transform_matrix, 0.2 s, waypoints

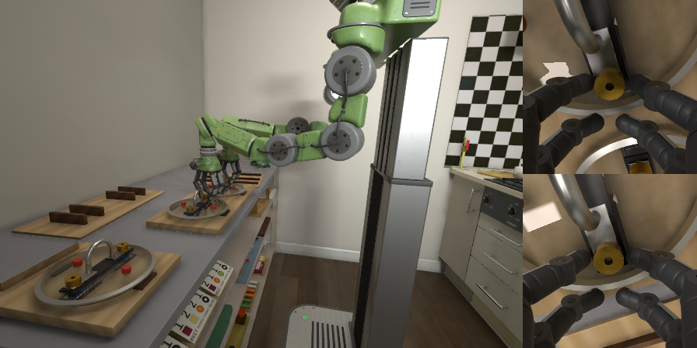R 542 -179 60, 0 -1 -100, 96 -28 0, 28, tips 18 -22 147, 18 21 147, -18 12 144, -18 -13 143. L 536 61 59, 0 0 -100, 95 -30 0, 27, tips 19 22 147, 18 -21 147, -18 -12 144, -18 13 144. Base. Camera 161 905 344, 20 -96 -22, -98 -21 3
right matrix: 0.280 0.960 0.000 0.542 0.960 -0.280 -0.006 -0.179 -0.006 0.002 -1.000 0.060; gripper: 0.028; thumb: 0.018 -0.022 0.147; index: 0.018 0.021 0.147; middle: -0.018 0.012 0.144; ring: -0.018 -0.013 0.143
left matrix: 0.297 0.955 -0.005 0.536 0.955 -0.297 -0.001 0.061 -0.003 -0.004 -1.000 0.059; gripper: 0.027; thumb: 0.019 0.022 0.147; index: 0.018 -0.021 0.147; middle: -0.018 -0.012 0.144; ring: -0.018 0.013 0.144
base: 0.000 0.000 0.000

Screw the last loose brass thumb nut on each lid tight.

right matrix: 0.280 0.960 0.001 0.541 0.960 -0.280 -0.006 -0.179 -0.006 0.002 -1.000 0.060; gripper: 0.030; thumb: 0.018 -0.023 0.147; index: 0.018 0.023 0.146; middle: -0.018 0.021 0.146; ring: -0.018 -0.021 0.146
left matrix: 0.298 0.955 -0.004 0.535 0.955 -0.298 -0.001 0.061 -0.003 -0.004 -1.000 0.060; gripper: 0.028; thumb: 0.018 0.022 0.147; index: 0.018 -0.023 0.146; middle: -0.018 -0.020 0.146; ring: -0.018 0.020 0.146
